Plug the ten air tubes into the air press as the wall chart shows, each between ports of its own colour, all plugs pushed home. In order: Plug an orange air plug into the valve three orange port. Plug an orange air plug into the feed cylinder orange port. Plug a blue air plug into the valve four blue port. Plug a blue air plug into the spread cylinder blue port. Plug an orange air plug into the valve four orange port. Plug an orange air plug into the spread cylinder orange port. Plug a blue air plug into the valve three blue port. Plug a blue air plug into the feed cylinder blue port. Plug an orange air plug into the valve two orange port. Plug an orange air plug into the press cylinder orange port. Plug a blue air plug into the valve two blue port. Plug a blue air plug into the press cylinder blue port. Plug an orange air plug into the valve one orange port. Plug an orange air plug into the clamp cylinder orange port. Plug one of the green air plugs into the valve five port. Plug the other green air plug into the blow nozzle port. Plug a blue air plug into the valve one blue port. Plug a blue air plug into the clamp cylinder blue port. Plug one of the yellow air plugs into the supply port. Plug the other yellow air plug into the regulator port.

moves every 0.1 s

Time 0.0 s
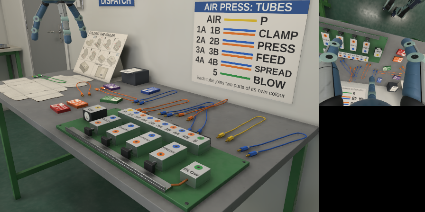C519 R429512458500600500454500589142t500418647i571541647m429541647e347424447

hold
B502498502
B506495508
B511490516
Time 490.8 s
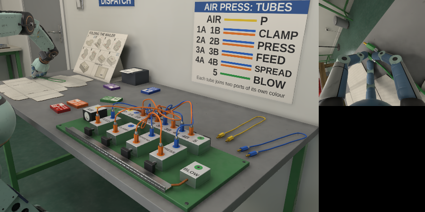C519 R306592673439570538559572463013t500481647i511502644m487502645e344510571

Ri495498498
Rm501502502
Ri496498498m500502502
Ri497498499
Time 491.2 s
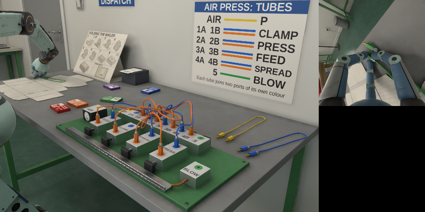C519 R306592673439570538559572463013t500481647i511501644m486501646e344510571

Rm499502502
R499502500i498499500m498502502
R499496500i499499500m497502502
R499489500i500499500m497502502
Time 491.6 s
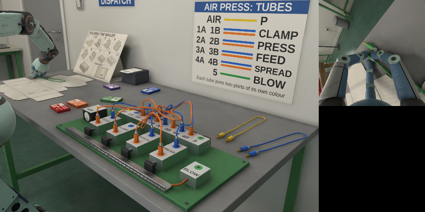C519 R306592673439570538559572463014t500481647i511499644m485501648e344509571

R499482500i488494493m512496495
R500479500m513495495
R500485500i490495494
R500495500
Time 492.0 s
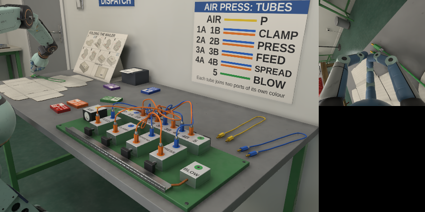C519 R305584673439570538559572463007t500481647i503494640m492498645e344503571

hold
hold
R500499500t500499500i511513506m492509501
Rt500498500i515516507m488511501
R500499500i515515506m489510501
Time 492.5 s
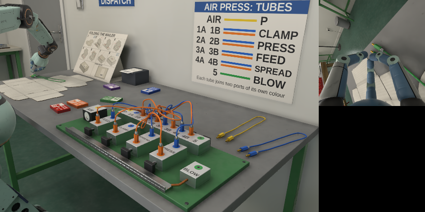C519 R305584673439570538559572463012t500480647i509502644m488504646e344502571

R501499500m493507501
R501499499i504504501
R501499499
R502498499m500501500
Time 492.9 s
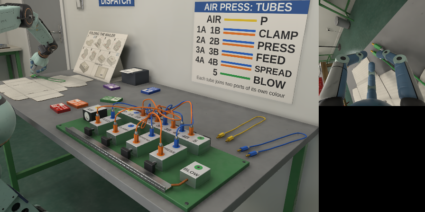C519 R306584672439570538559572463027t500479647i518510647m481510647e345502571

R503496498
R503495498
R503496498
hold
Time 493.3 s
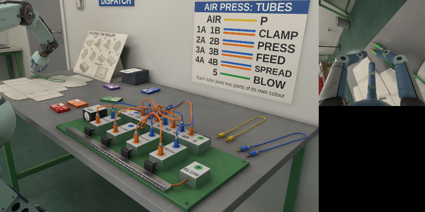C519 R307582672439570538559572463027t500479647i518511647m482511647e345499570

hold
R500500500
hold
R500501500t500501500i499499500m501500500
R497509500501500501500t500504498i495497498m505497498
R495517501t500501500i499500500m501500500
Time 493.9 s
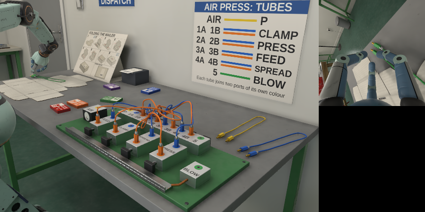C519 R307583672439569538559572464025t500480646i517510646m482510646e345500571

R495518501501500501500t500504499i495497498m505497498
R497515501t500499501i501501501m499501501
R498513500500500501500
R498511500
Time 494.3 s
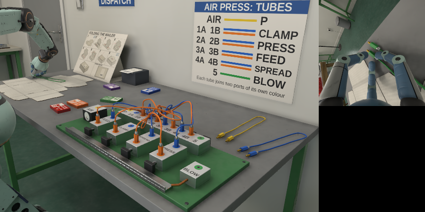C519 R305590672438568539558573464021t500481646i516509646m484509646e345507571

R498509501
R498508501i502501501
Ri502502501m499502501
Ri503504501m499504501
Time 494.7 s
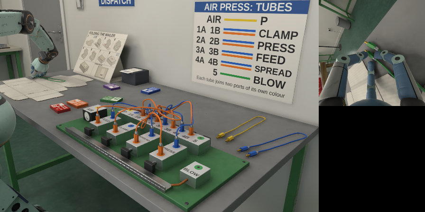C519 R305592672438568539558574464020t500480647i515506645m484506645e345509571

Ri503505502m499505502
Ri504506502m498506502
Rt500501500i492498500m508498500
Ri487495494m514495494
hold
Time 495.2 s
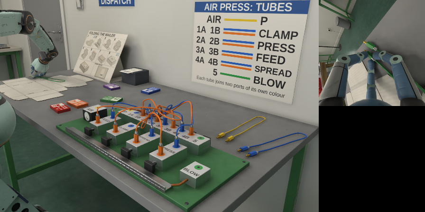C519 R305592672438568539558573464012t500481647i511503644m489503644e344509571

Ri492499496m507499496
Ri493502498m506502499
Rm505502499
hold
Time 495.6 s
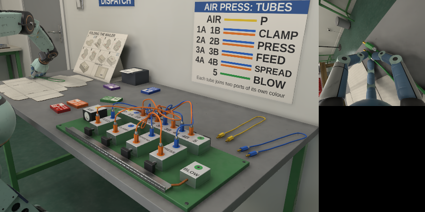C519 R305592672438568539558573464011t500481647i511503644m489503644e344509571

hold
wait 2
R499497500
R499490500
R499482500
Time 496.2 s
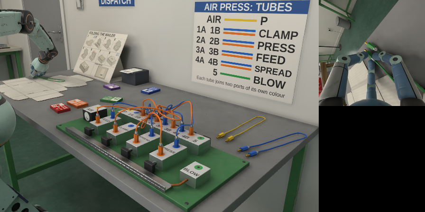C519 R304591672438568539558573464012t500481647i510505644m489504645e344507571

R500478499
R500485499
R500495500
hold
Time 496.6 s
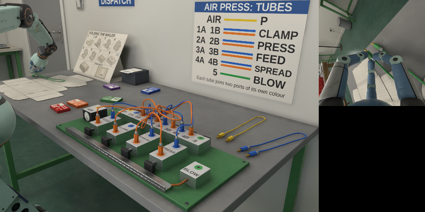C519 R304584672438568539557574464012t500481647i510505644m489505645e344502571

hold
R501490499
R503478498501501500500
R506468496501504500500
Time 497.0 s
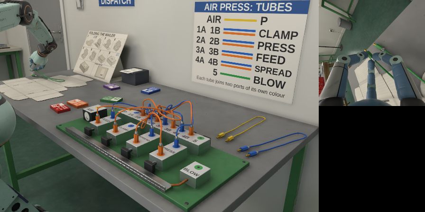C519 R305580672438567540557574464012t500481647i510505644m489505645e345497570

R508461494501507500500
R509454492502509500500
R510450491503511500500
R512449490504513499500
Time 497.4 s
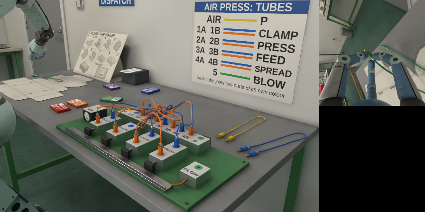C519 R309560669444566550552575459012t500481647i510505644m489505645e346474563

R512450490504514499500
R513451490505515498500
R514452490505516497500
R516452490505516497500
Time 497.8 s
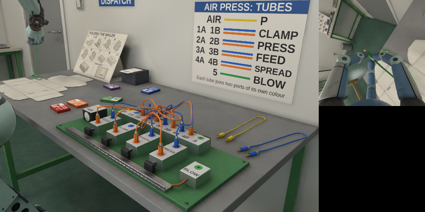C519 R316538665459562567543578454012t500481647i510505644m489505645e345453550

R518452490506517497500
R518453490506517496500
R519454490505517496500
R520455491504518497500
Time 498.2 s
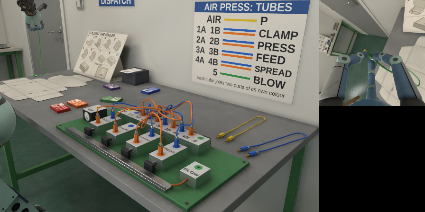C519 R325517661481557580535580451012t500481647i510505644m489505645e343438536

R521454491504518498500
R522455491503518498500
R523456491502518499500
R525457491502518500500
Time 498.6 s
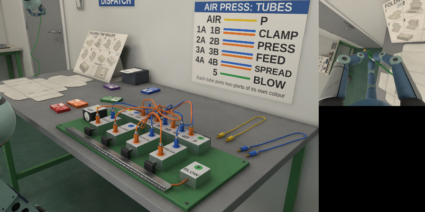C519 R335496657505553585522582447012t500481647i510505644m489505645e343430524

R527458491501519501500
R529460490500519502500
R531461489500518503500
R534463489499518504500
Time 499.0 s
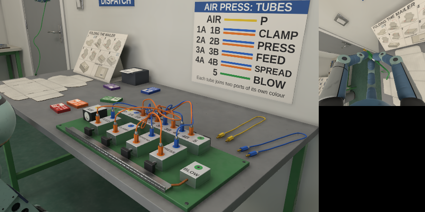C519 R349479651526553581504583444012t500481647i510505644m489505645e343427517

R536465488498518505500
R538468487498517506500
R540470486498517506500
R541474485497517506500m507499497
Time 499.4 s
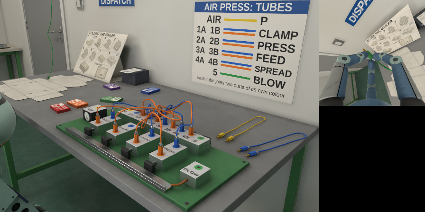C519 R366465645540558570481581444012t500481647i510505644m489505645e345426514

R543476485497516507500m509498496
R541480486498514507500m510497496
R537484487498512506500m511497495
R531487489499510505500
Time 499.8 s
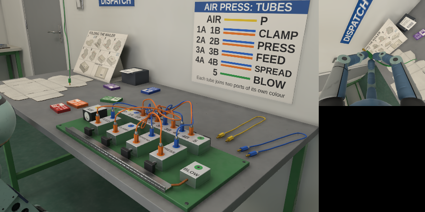C519 R384456638547566559461575447011t500481647i510505644m490504645e348426515

R524490491499508504500i493499497
R513494495m507498497
R505498499500502500500
Rm506498497
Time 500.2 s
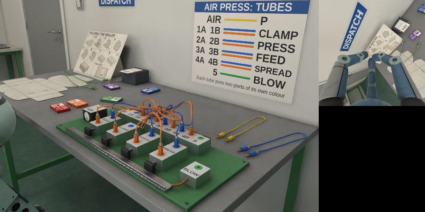C519 R391453635549568555454573450006t500481647i508505643m496502642e350427517

hold
hold
hold
R501488498500501500500t500497500i511506503m486509504
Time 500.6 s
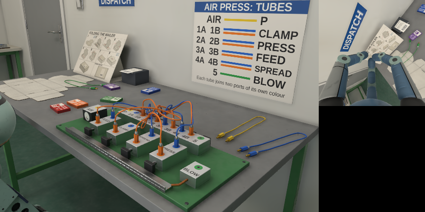C519 R391453635549568555454573450006t500481647i508504643m496502642e350427517

R503476494500502500500
R509476480499504501500t500498500
R515484467499507502500m493504502
R519497460499508502500
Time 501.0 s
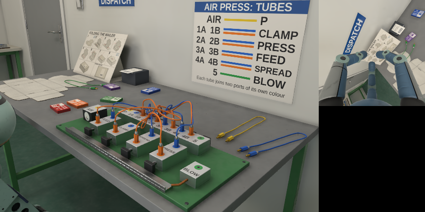C519 R395444627552569551450572452025t500479647i518510646m483510646e350425513

R518513461498509502500
R514529470498510502500
R509541481499510501500
R505547489499510501500
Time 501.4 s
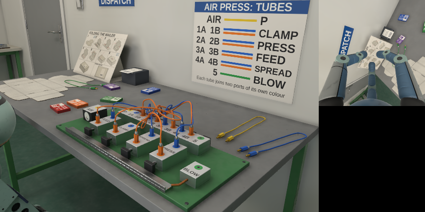C519 R401456613556571542442570459027t500479647i519510646m482511647e350422502

R503550493498510502500
R502550496498511502500
R501550498499511501500
R500550500499511501500
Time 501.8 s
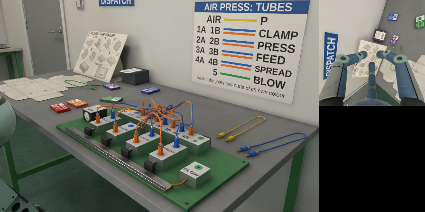C519 R403478611561573532434568468027t500479647i519510646m482511647e350423506

R499550501499511501500
R499550501499512500500
R499550501499512500500
R500550500499511500500
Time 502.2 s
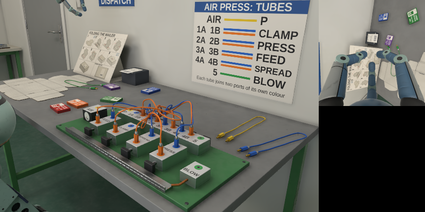C519 R402501611565574519429567479027t500479647i519510646m482511647e351428517

R500550500500511500500
R500550500500511499500
R499550501500511499500
R499550501500511499500
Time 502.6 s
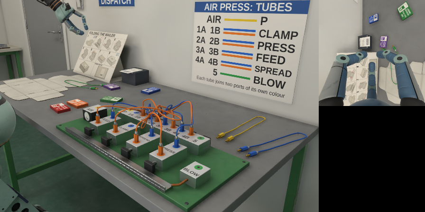C519 R403523611567573508427568492027t500479647i519510646m482511647e352435530

R500551501500511499500
R500550501500510499500
R500550500500510499500
R500551500500510498500
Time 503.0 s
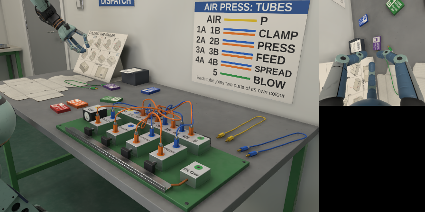C519 R403546611569572496428569503027t500479647i519510646m482511647e353448545

R500550500500509498500
R499551500500508498500
R500549501500508498500
R500545501500507499500
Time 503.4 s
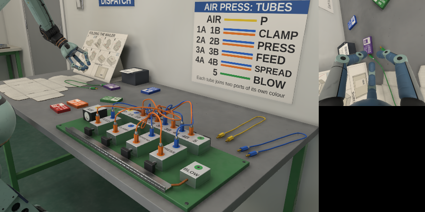C519 R402568611570570486431571513027t500479647i519510646m482511647e354464557

R500540500500505499500
R500533500501503499500
R500527500
R500515499500500500500
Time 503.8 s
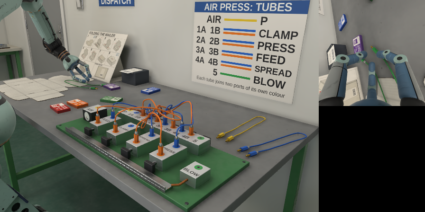C519 R403583611570569482433572517027t500479647i519510646m482511647e355476563

hold
hold
hold
hold
R507505499
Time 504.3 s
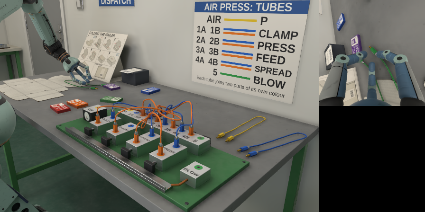C519 R403584611570569482433572517027t500479647i519510646m482511647e355477563

R513511497
R512513497500500499500
R508513498
R505512499
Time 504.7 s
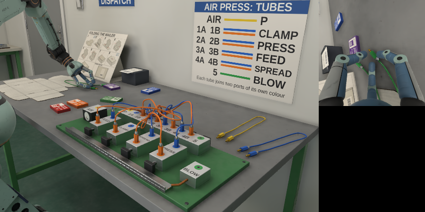C519 R408590610571569482433573517027t500479647i519510646m482511647e357481565

R503511499
R502508500
R501507500
R501507499i500502501m499503501
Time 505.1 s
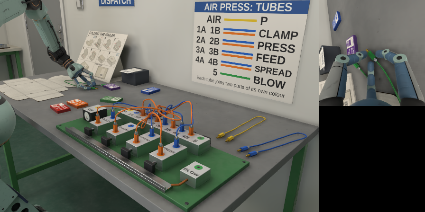C519 R408592610571569483434573517024t500479647i519507645m483506645e358483565

Ri499504502m498505502
Ri500505502
Ri500507503m498507503
Rt500504500i491499501m509499501
Ri485497495m514497495
hold
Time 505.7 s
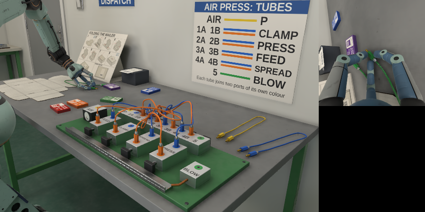C519 R408593610571569482433573517015t500481647i513503646m487503645e358483565

R502503500i493501497m507501497
Ri495504499m505504500
Ri496505500m504504500
Rm503504500
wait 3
